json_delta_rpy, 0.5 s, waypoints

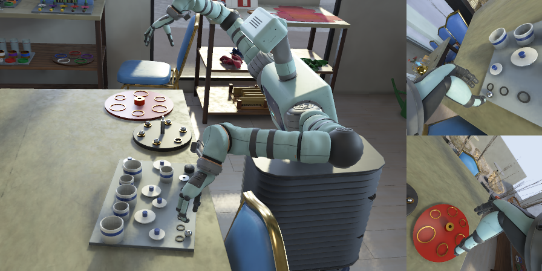R 556 -334 274, 0 0 -100, 100 0 0, 81, tips 13 -10 103, 18 89 104, 3 90 105. L 530 471 84, 0 0 -100, -70 -72 1, 32, tips 12 -17 105, 18 -62 105, 4 -62 105. Base. Camera 675 1303 765, -17 -86 -48, -99 16 7

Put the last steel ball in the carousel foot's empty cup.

{"right": {"position": {"x": 0.1, "y": -0.3, "z": -0.2}}, "left": {"position": {"x": 1.8, "y": 3.8, "z": -41.1}, "rotation": {"roll": 0.2, "pitch": -0.1, "yaw": 0.0}, "grip": 0.40, "thumb": {"thumb_x": 0.1, "thumb_y": -1.4, "thumb_z": 0.0}, "index": {"index_x": 0.0, "index_y": 1.0, "index_z": 0.0}, "middle": {"middle_x": 0.0, "middle_y": 1.0, "middle_z": 0.0}}}
